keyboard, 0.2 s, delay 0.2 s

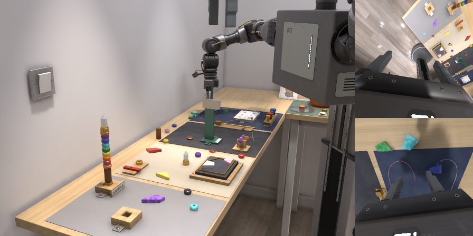R 165 463 1801, 0 100 -1, 25 1 97, 61. L 94 24 786, 0 100 0, -18 0 98, 110. Base. Camera 542, 0 29 96, 100 1 0

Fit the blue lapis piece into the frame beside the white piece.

R> d7 f9 w11
